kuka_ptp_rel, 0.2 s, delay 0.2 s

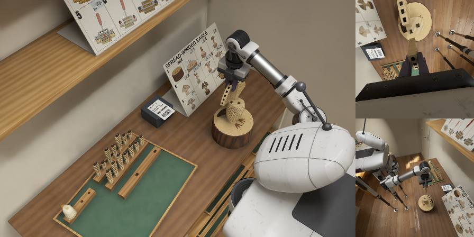R joints 98 111 -69 86 -69 111 -97, 559 -385 1210, 0 0 -100, -100 -6 0, 16. Torso joints 671. Base. Camera 118 504 2209, 39 -49 -78, -79 -61 -1

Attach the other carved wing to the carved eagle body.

PTP_REL {A1 0.50, A2 -0.67, A3 -0.31, A4 0.56, A5 -0.54, A6 -0.49, A7 -0.31}
GRIP(0.1)
